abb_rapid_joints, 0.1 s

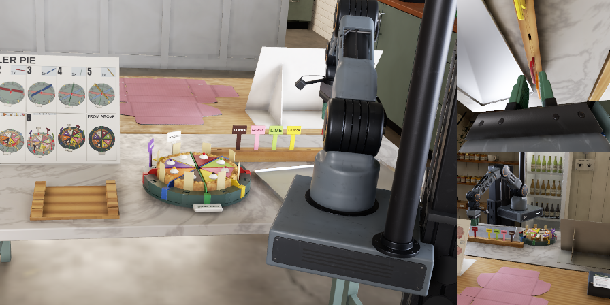R joints 81 48 74 0 57 -108, 152 -553 133, 0 0 -100, 46 -89 0, 22. Torso joints 524. Base. Camera 0 1353 721, 21 -91 -36, -96 -26 8
MoveAbsJ [80.5,47.9,74.5,-0.1,57.4,-107.9], vmax, fine, tool0;
g_MoveTo 21.8;
Set_torso [524.1];
Set_base [0.0,0.0,0.0];

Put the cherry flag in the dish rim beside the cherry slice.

MoveAbsJ [80.5,49.2,74.6,-0.1,56.0,-107.9], vmax, fine, tool0;
